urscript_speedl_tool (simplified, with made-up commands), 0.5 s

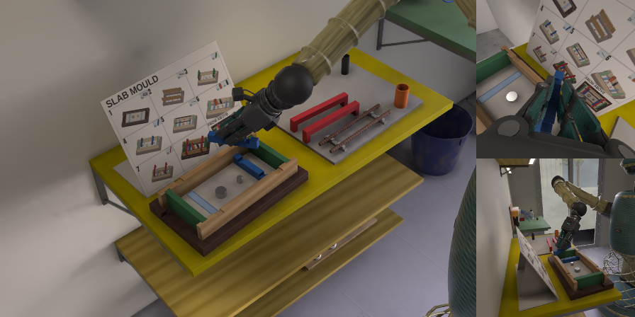R -88 998 1172, -66 72 22, 32 0 95, 16. Base. Camera 1141, -5 68 73, 100 7 0

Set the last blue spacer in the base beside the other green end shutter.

speedl(in_tool([0.012, -0.190, 0.036, -0.47, -0.01, 0.49]), a=5)
rq_move(255)
set_base([0.000, 0.000, 0.000])
